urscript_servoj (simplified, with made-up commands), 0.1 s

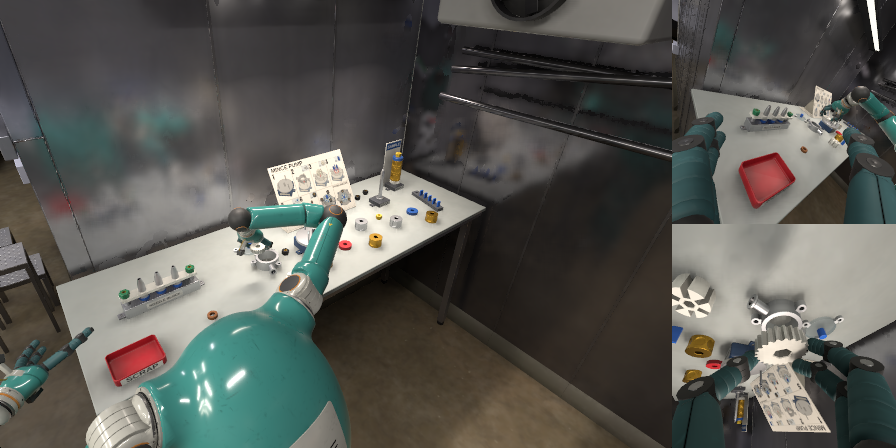R joints 88 94 -48 130 74 -110 30, 442 -399 152, 31 -50 -81, 90 42 9, 43, tips 0 -36 145, 12 32 147, -12 16 144. L joints 20 41 46 142 -76 68 -79, 376 235 238, 60 -80 -7, -71 -57 41, 126, tips 0 75 145, 12 -74 147, -12 -74 147. Torso joints 422. Base. Camera -474 305 960, 53 -66 -53, -77 -64 4
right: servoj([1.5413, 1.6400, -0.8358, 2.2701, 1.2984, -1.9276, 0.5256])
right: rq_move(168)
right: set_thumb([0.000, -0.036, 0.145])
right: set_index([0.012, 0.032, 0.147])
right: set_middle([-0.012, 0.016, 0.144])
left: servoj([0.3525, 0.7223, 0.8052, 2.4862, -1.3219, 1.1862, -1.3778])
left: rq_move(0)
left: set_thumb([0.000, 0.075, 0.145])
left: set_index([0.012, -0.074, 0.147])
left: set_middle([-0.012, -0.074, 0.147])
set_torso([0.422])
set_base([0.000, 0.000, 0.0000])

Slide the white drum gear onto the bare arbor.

right: servoj([1.6039, 1.6563, -0.7912, 2.1803, 1.3357, -1.9684, 0.4030])
right: rq_move(198)
right: set_thumb([0.000, -0.024, 0.143])
right: set_index([0.012, 0.014, 0.143])
